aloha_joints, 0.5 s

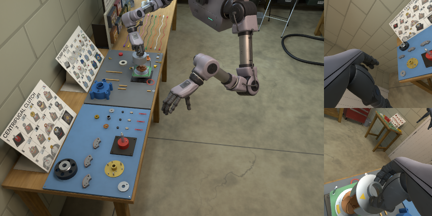R joints -16 54 125 83 -76 -61, 319 -320 211, 1 -1 -100, 7 100 -1, 34, tips 15 23 124, 23 71 125, 5 71 125, -12 43 55, -28 40 51. L joints 12 34 126 25 -82 1, 522 386 388, 26 20 -94, -95 24 -21, 96, tips 15 12 123, 26 -105 124, 5 -106 125, -16 -106 122, -40 -102 103. Torso joints 718. Base. Camera 1027 1052 1213, -39 -60 -70, -84 54 0
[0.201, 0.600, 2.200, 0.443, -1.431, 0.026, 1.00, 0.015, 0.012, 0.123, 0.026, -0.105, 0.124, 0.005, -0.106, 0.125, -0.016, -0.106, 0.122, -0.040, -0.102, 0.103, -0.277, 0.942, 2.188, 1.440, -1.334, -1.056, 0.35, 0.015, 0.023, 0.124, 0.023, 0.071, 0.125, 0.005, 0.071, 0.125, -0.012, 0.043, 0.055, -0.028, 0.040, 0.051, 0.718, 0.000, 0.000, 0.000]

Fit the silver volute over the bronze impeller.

[0.202, 0.597, 2.201, 0.438, -1.433, 0.024, 1.00, 0.015, 0.012, 0.123, 0.026, -0.105, 0.124, 0.005, -0.106, 0.125, -0.016, -0.106, 0.122, -0.040, -0.102, 0.103, -0.291, 0.840, 2.086, 1.396, -1.398, -1.225, 0.20, 0.018, 0.051, 0.115, 0.022, 0.057, 0.121, 0.005, 0.057, 0.120, -0.012, 0.042, 0.056, -0.027, 0.040, 0.051, 0.718, 0.000, 0.000, 0.000]
